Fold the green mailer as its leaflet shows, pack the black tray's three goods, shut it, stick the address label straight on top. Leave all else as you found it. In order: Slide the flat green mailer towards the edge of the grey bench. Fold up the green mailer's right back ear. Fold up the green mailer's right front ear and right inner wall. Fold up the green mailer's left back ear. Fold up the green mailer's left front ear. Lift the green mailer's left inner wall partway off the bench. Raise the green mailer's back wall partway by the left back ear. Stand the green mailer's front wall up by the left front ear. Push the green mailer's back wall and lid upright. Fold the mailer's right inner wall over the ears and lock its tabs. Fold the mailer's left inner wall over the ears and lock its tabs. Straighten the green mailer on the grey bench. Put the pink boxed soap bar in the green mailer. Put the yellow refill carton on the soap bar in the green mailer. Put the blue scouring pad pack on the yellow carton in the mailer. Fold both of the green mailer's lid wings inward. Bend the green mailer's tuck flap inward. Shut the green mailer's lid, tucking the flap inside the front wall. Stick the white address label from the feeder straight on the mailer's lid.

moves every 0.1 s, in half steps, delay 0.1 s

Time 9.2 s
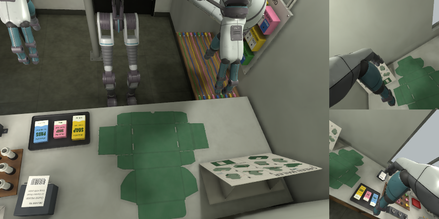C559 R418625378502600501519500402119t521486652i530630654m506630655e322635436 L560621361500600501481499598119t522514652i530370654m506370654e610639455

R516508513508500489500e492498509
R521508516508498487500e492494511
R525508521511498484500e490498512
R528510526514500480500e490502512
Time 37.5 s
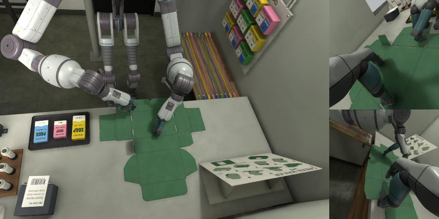C559 R484742390510599498598490483030t524524635i524594636m508554593e353708443 L536746377500600497543503590119t523513651i530371654m506371654e557740501

R518478499
R524478501
R532476504
R540482505
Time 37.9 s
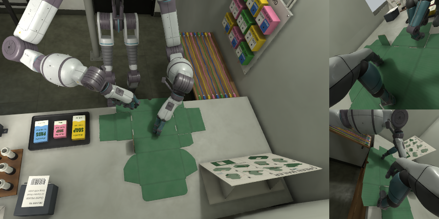C559 R488736391510599498598490483030t524523635i524594636m508554593e355707440 L536746377500600497543503590119t522513651i530371654m506371654e557740501

R546496505 Lm501507502
R550510505 Lm501506502
R552516506
R552522506
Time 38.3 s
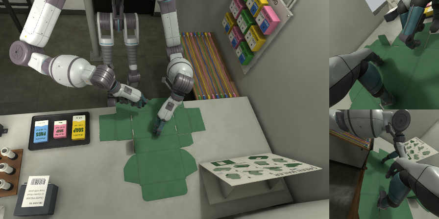C559 R498735392510599498598490483030t524523635i524594636m508554593e363710437 L536746377500600497543503590119t522513651i530371654m506370654e557740501

R548526505
R544530504
R540536505
R532540504 Lm500506502
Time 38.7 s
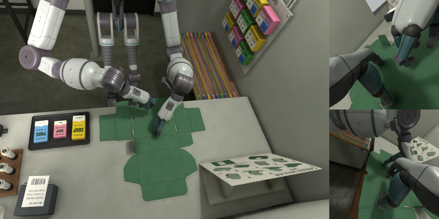C559 R508741394510600498598490483030t524523635i524594636m508554593e372714436 L536746377500600497543503590119t522513651i530371654m506370654e557740501

R522538502
R513532498 Lm500505502
R507520497
R494496497
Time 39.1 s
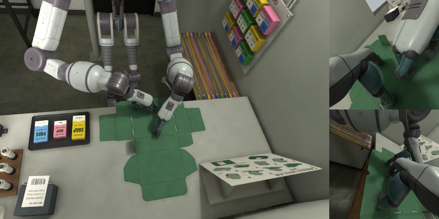C559 R512748395510599498598490483030t524523635i524594636m508554593e377717437 L536746377500600497543503590119t522513651i530371654m506370655e557740501

R475460493
R456438488
R441444487
R439450486
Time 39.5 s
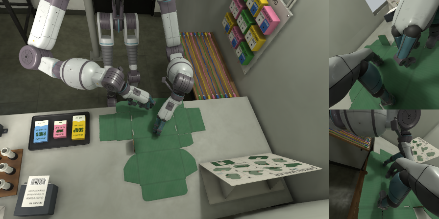C559 R505738394510599498598490483030t524523635i524594636m508554593e372714436 L536746377499600497543503590119t522513651i530371654m506370655e557740501

R448440486 Lm500504502
R461438480503498496500t498497504i499502505
R471460468501490484500t497496506i499504508
R478480453501484476500t497497505
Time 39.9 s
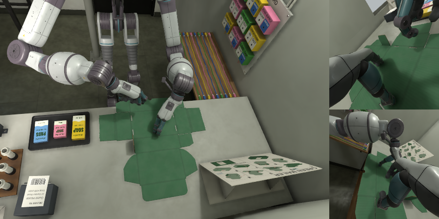C559 R495726391513599498598487485033t523521638i523595639m508554593e363707435 L536746377499600497543503590119t522513651i530371654m506370655e557740501

R478488445499482471500t499499502i499502503 Lm500504501
R476492443499482471500t500499501
R464504444500486478500t501499501
R449516446499492486500
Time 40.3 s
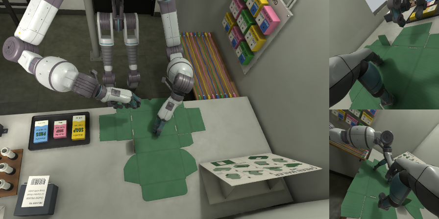C559 R490723380533594500594467498037t522519641i522598644m508554593e357706438 L536746377500600497543503590119t522513651i530371654m506370655e557740501

R434530449
R426538451
R422540451502500500500 Lm501503501
R421544453
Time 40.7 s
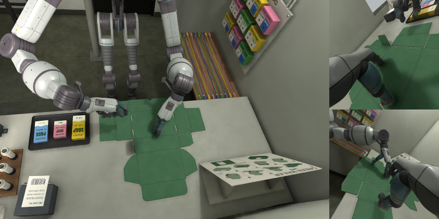C559 R476728370537593500593463500037t522519642i522598644m508554593e352706442 L536746377500600497543503590119t522513651i530371654m506370655e557740501

R422542451
R433536459e482490507
R464522477
hold
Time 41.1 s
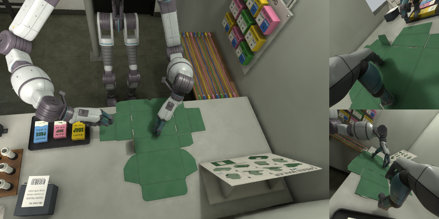C559 R460736361538593501593462500037t522518642i522598644m508554593e348705444 L536746377500600497543502590119t522513651i530371654m506370654e557740501

hold
R503502496
R501502496500500500500
R501504496
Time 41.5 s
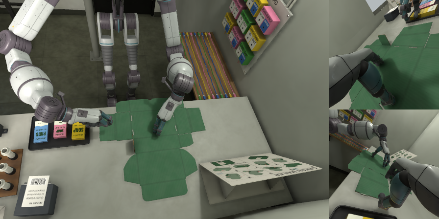C559 R460736361537593501593463500037t522518642i522598644m508554593e347704444 L536746377500600497543502590119t522513651i530371654m506370654e557740501

R504520499
R506540499
R506548499
R505542497 Lm500503502
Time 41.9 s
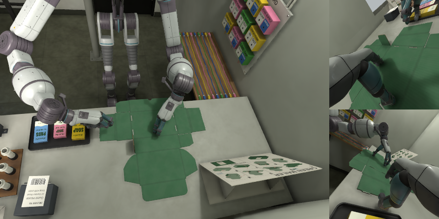C559 R461741362538593501593462500037t522518642i522598644m508554593e348706445 L536746377500600497543502590119t522513651i530371654m506370654e557740501

R501526496
R500516498
Rt500498501 Lm500503501
Rt500497501
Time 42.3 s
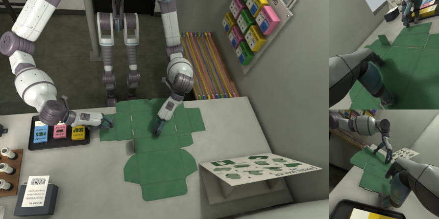C559 R461744361536593500593464500035t522521642i522598644m508554593e350707446 L536746377500600497543503590119t522512651i530371654m506369655e557740501

R499512496
Rt500495501
hold
Rt500494500
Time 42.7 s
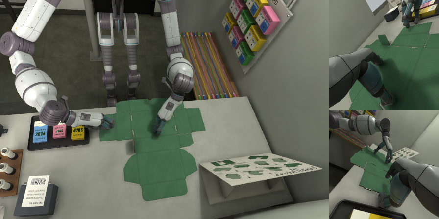C559 R461745361536593500593464500035t522521642i522598644m508554593e350707446 L536746377500600498543502590119t522512651i530371654m506369654e557740501

hold
Rt500493500
R498494498
R494460497
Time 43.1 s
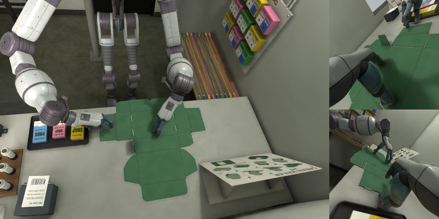C559 R462745361537593500593463500037t522519642i522598644m508554593e350708446 L536746377500600498543502590119t522512651i530371654m506370654e557740501

R509436494502504502500t501503495i501497496
R550446483502508513500t501507497i500498500
R588468476503512519500t501513497i501491498m500500498 Lt503496501
R603474473502514523500t501503496i501499496m501500500e562478428
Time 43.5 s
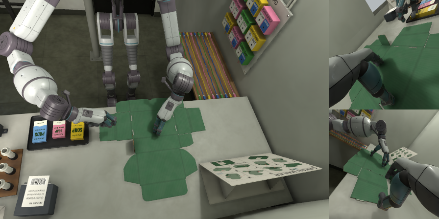C559 R467734360531595500595469496034t523521639i523596643m508554593e350704442 L536746377500600497543502590119t522513651i530371654m505370654e557740501

R605474473502514523500t500503500i500497499m500500499e571474428
R603472473502514523500t501510498i502490498m500500497
R584480485500514520500t500499498i500501497m499500501
R541502520499510514500t500503499i500497497m500500499
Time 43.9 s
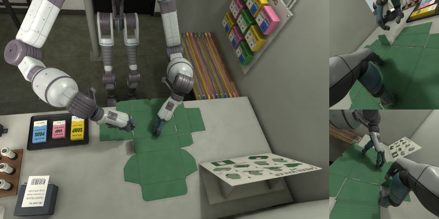C559 R489728355515599499598485486021t524529637i525587640m509554590e366699426 L536746377500600497543502590119t523513651i530371654m506370654e557740501

R498522555t501507498i501493496m500500497
R469534576t500495499i500504499m500500501
R460534582t500493499
R460538584 Lm500502502
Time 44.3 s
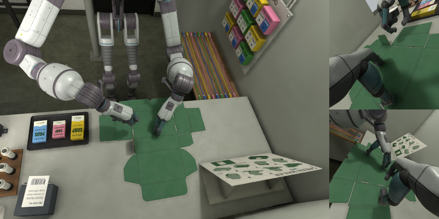C559 R487732367510599498598489482022t524529635i525588636m508554591e364701428 L536746377500600497543502590119t522513651i530371654m506370654e557740501

R462538584502500500500
R462540584
R466542571
R485548538
